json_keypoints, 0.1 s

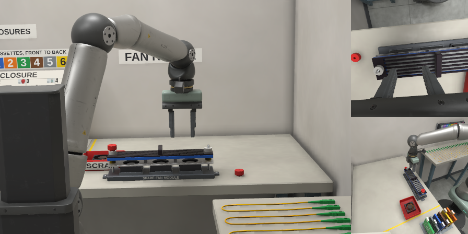R 453 -287 128, 0 1 -100, 2 100 1, 46. Camera -1164 -250 501, 98 -1 -20, -2 -100 -2
{"arm": {"points": [453.4, -287.5, 248.3, 452.7, -319.6, 128.1, 453.7, -254.0, 128.5]}}

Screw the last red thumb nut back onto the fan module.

{"arm": {"points": [451.8, -319.7, 248.2, 465.7, -349.0, 128.1, 437.8, -289.5, 128.3]}}
